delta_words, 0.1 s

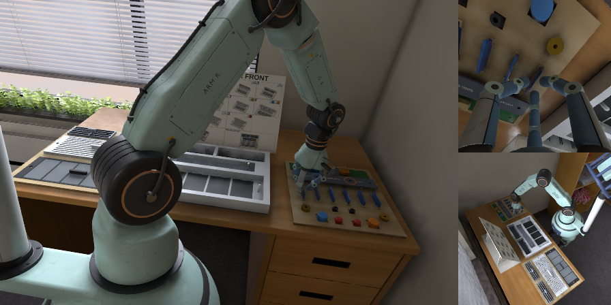R 272 521 642, 0 100 1, -100 0 9, 21, tips 0 -19 146, 16 9 146, -16 9 146. Base. Camera 562, 4 54 84, 100 -7 0

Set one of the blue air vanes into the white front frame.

R right 1 down 11 away 1 tipaway 0 open 1t500500500i501500500m499500500 B500500500
